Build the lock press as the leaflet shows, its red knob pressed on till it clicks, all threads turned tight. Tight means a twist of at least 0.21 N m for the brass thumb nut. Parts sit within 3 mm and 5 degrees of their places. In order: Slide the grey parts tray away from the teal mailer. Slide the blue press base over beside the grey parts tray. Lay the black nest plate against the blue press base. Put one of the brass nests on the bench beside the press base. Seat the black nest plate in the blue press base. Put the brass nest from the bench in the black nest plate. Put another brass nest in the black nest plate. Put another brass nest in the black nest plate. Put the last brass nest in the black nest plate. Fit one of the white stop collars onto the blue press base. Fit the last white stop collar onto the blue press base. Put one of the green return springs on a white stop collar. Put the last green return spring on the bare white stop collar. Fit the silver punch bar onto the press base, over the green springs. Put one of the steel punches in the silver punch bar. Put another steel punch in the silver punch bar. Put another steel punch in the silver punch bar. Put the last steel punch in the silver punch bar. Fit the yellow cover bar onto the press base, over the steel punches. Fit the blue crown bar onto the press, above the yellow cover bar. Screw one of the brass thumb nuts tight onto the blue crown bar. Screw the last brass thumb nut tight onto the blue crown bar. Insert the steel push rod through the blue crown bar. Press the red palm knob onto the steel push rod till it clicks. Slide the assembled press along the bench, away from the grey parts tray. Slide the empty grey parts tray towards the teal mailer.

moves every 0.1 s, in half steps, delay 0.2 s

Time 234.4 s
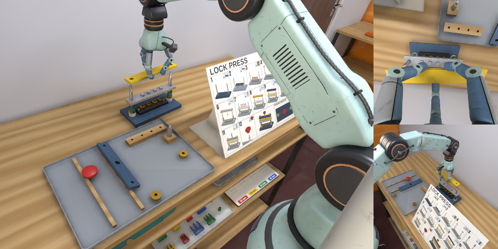C540 R484607449502600499403501476045t500472646i525514646m470517646e536525381

R499520501
R499506499
hold
hold
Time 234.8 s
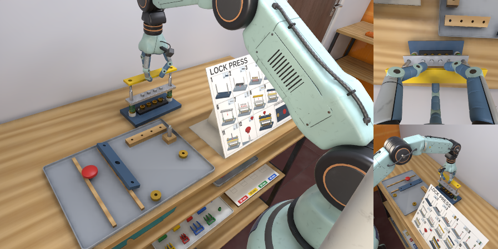C540 R483612451501600500402501482045t500472646i525514646m470517646e534530384

hold
R501506499503500500500
R501514499
R500520500i498502499m505495498
R500524500
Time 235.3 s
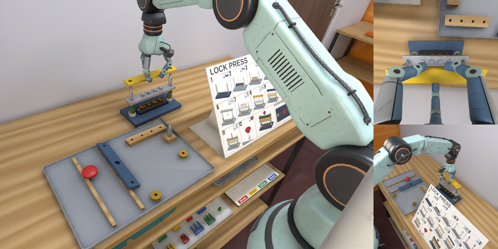C540 R483613451501600501402501481045t500472646i525514646m470517646e534529383

R500528500
R500528500i497498499m506497498
R500522500
R500514500
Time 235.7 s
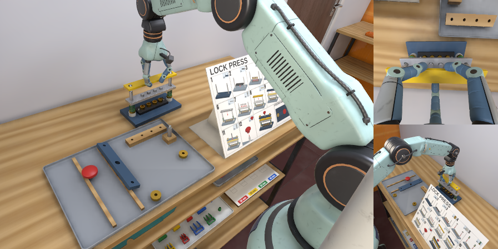C540 R483619451501600501402501481045t500472646i524514645m470516646e534532384

R501508499
hold
hold
Ri498501500
